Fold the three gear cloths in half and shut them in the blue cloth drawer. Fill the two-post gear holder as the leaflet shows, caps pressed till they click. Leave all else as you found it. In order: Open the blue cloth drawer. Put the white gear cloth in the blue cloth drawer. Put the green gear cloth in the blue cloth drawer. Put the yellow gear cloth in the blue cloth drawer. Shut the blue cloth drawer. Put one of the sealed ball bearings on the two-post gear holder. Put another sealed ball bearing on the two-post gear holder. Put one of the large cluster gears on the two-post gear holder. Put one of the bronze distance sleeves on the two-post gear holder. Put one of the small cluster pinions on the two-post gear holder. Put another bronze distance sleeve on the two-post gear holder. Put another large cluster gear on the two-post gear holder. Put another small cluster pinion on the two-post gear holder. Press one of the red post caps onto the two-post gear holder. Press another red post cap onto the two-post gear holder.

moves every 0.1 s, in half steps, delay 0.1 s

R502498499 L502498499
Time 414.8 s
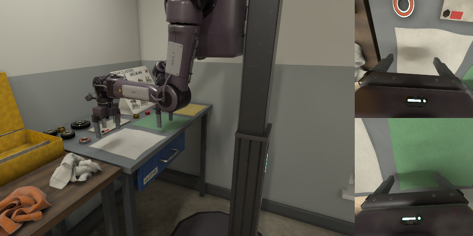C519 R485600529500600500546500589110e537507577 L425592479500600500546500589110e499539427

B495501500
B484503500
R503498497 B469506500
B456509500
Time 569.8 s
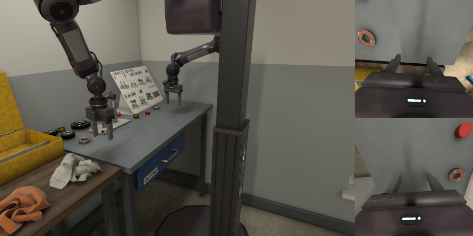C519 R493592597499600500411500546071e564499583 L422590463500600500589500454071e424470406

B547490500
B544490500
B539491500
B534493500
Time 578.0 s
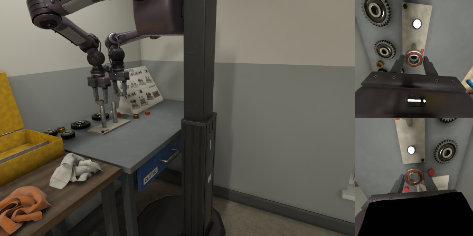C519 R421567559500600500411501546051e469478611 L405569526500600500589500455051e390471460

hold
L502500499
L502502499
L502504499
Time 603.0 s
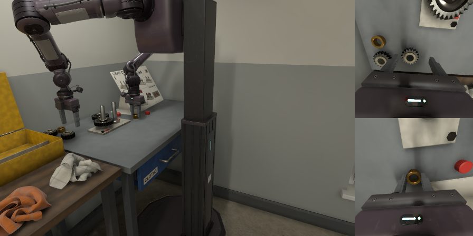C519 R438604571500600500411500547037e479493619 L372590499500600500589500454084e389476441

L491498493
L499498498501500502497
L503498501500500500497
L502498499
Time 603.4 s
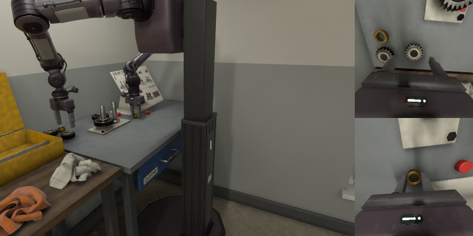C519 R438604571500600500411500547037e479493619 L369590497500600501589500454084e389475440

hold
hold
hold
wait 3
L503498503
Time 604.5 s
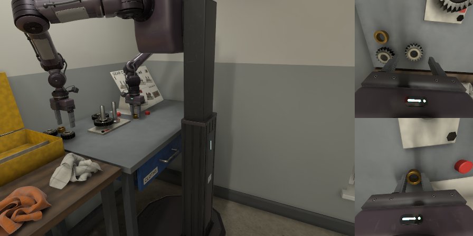C519 R438604571500600500411500547037e479493619 L369590498500600500589500454081e389475441

L504522498
L502532499
L501538502499500503500
L503540501
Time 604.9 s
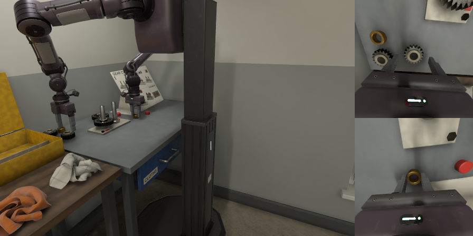C519 R438604571500600500411500547037e479493619 L369596498500600500589500454081e389478443

L504538498
L502530499
L502522499
L503510501
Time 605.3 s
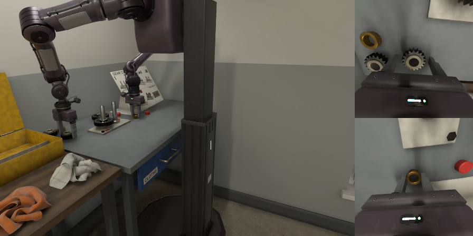C519 R438604571500600500411500547037e479493619 L369603498500600500589500454081e389483446

hold
L502498499
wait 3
L502498499500500500460
L502498499500500500460
L502498499500500500460
hold
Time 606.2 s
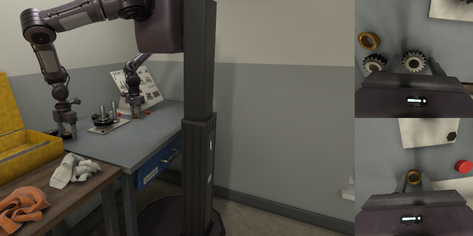C519 R438604571500600500411500547037e479493619 L369604498500600500589500454081e390484446

hold
L502498499500500500460
L502498499500500500490
L502498499500500500490
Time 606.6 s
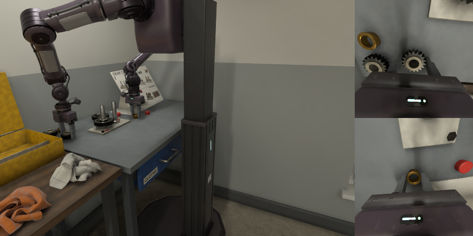C519 R438604571500600500411500547037e479493619 L369604498500600500589500454060e390484446

L502498499500500500490
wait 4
L503484501
L503468501
L503448503e494468487
L508432503e495460483
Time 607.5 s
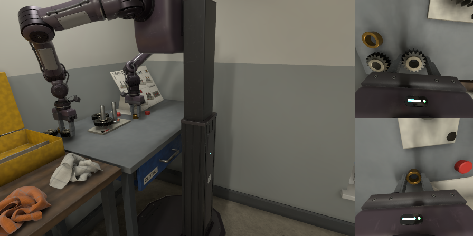C519 R438604571500600500411500547037e479493619 L369600498500600500589500454060e389482445

L509422505e497464482
L511420506500500500500e497464484
L518426516
L529434527
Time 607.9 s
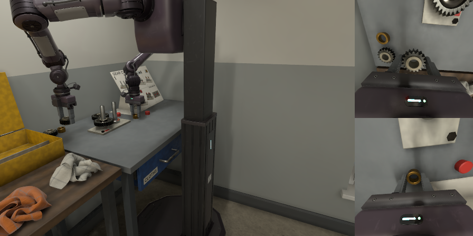C519 R439604571500600501411500547037e479493619 L371584499499600500589501454060e389474440

L541444539
L547450547
L550454550
L552456549
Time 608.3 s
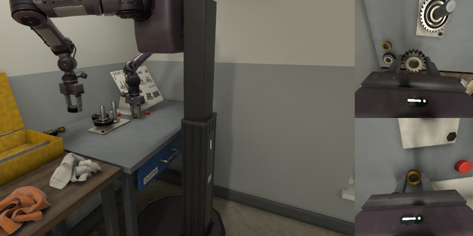C519 R438604571500600500411500547037e479493619 L380573508500600500589500454060e388470442

L555464550e491490541
L555474552e493496553
L556486554e494502557
L560494557e497506563
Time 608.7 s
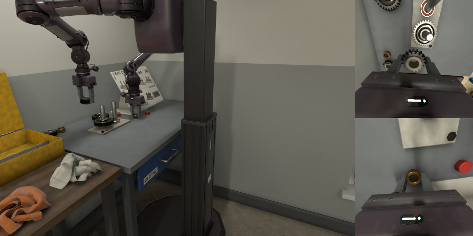C519 R438604571500600500411500547037e479493619 L391566520500600500589500454060e386468450

L561498556e500512565
L560498557e503512568
L561500556e507514567
L559500555e511510570
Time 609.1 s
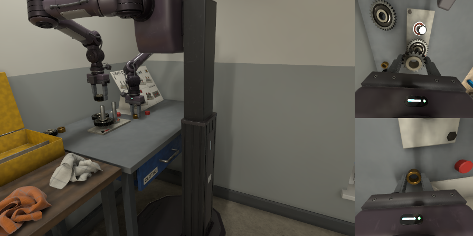C519 R439604571500600500411500547037e479493619 L404566532500600500589500454060e386470465

L547502549
L534504542
L522506532
L515504520
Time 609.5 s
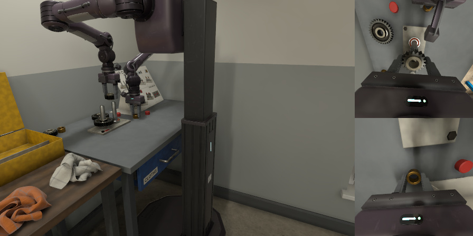C519 R439604571500600500411500547037e479493619 L413568543500600500589500454060e389473478

L508500508
L503498501
hold
hold
hold
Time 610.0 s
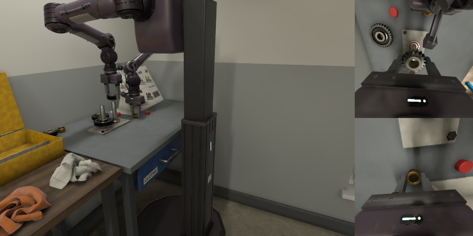C519 R439604571500600500411500547037e479493619 L414569545500600500589500454060e390474481

hold
L500496496
L498496494
hold
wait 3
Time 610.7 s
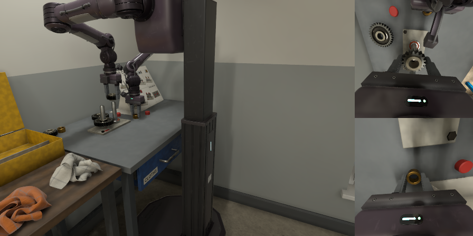C519 R439604571500600500411500547037e479493619 L414569545500600500589500454060e390474481

L504500498
L504502498
L503504497
L501506497502498499500
L501508497
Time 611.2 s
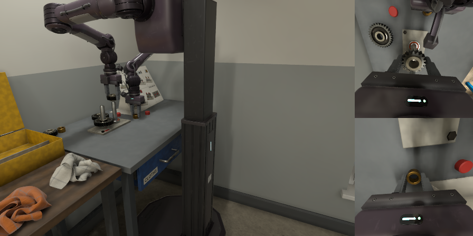C519 R439604571500600500411500547037e479493619 L414570545500600500589500454060e390474481

L500508496500500500500
L503506497
L504506498
L502508499
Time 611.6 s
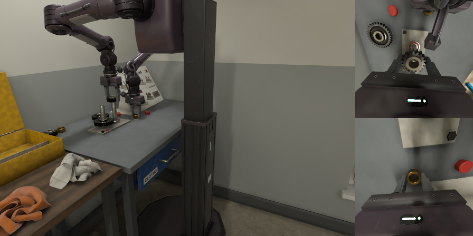C519 R439604571500600500411500547037e479493619 L414572545500600500589500454060e390476481

L501508497
L501506497
L501506497
L501504497
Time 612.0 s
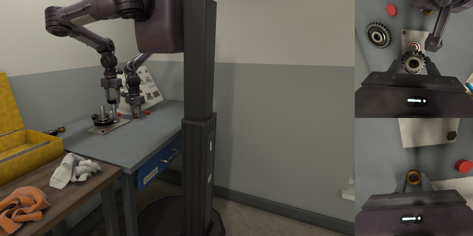C519 R439604571500600500411500547037e479493619 L414574545500600500589500454060e390477481

L501502497
L502502499
hold
hold
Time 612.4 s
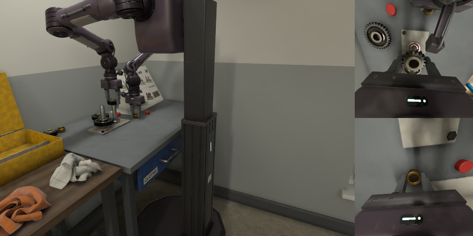C519 R439604571500600500411500547037e479493619 L414576545500600500589500454060e390478481

hold
L501506497
L501516497
L501526497
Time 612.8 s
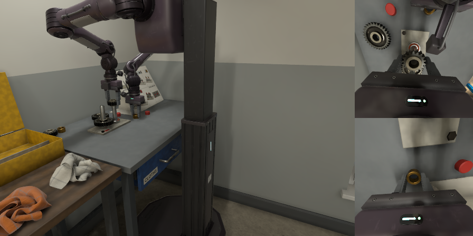C519 R439604571500600500411500547037e479493619 L414578545500600500589500454060e391478481

L501532497
L501534497
L501534497
L501534497
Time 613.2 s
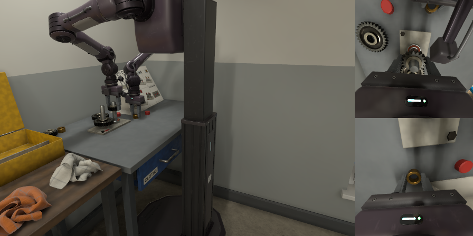C519 R439604571500600500411500547037e479493619 L414585545500600500589500454060e392482482

L501532497e508514509
L501526497e507510510
L501518497e505508507
hold
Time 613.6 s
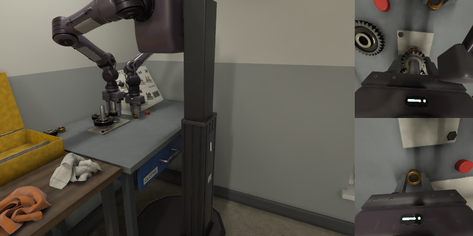C519 R439604571500600500411500547037e479493619 L414593545500600500589500454060e394486484

L501498497
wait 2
L501498497500500500516
hold
L501498497
hold
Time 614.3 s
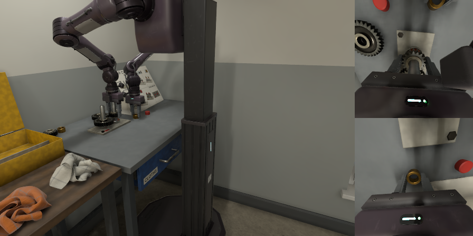C519 R439604571500600500411500547037e479493619 L414593545500600500589500454060e394486484

hold
hold
hold
hold
R502488499 L499488492
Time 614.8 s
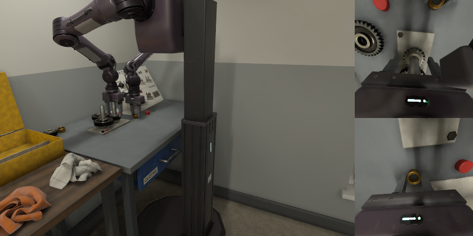C519 R439604571500600500411500547037e479493619 L414593545500600500589500454076e394486484

R502478499 L495476485
R501468497500498500500 L487474471
R501460497 L480480454
R499452498 L471488438
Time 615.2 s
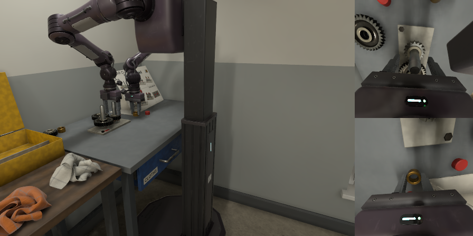C519 R439599571500600500411500546037e480491620 L412589540500600500589500454076e392484480

R498450496 L465494430
R499448498 L465496428e486482438
R499448498 L465496428e489478439
R499448498 L465496430
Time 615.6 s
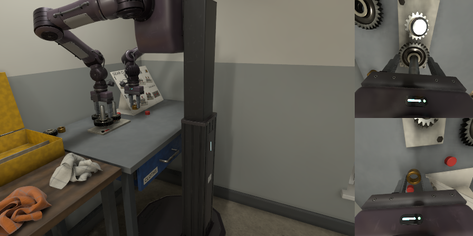C519 R438588571500600500411500546037e481487622 L404588526500600500589500454076e388480466

R501450497 L463496435500498500496
R498448494e493474505 L460494452502490499500
R495452493e488472503 L454492470504482498491
R488458488e477470497 L450492480506476498500
